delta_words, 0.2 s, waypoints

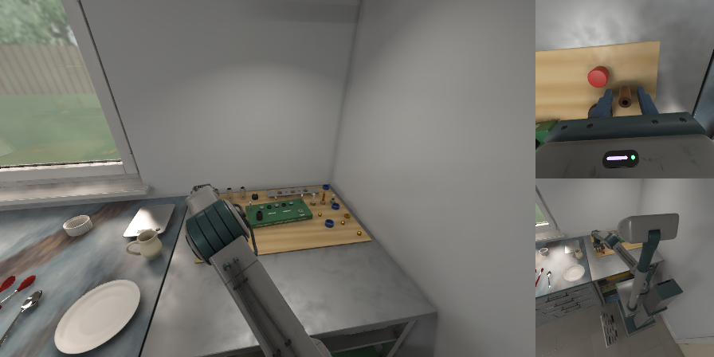R -224 609 590, 0 100 1, -99 0 -16, 44. Base. Camera 1539, 0 48 88, 100 0 0

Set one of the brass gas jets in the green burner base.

R left 1 down 3 B500500500
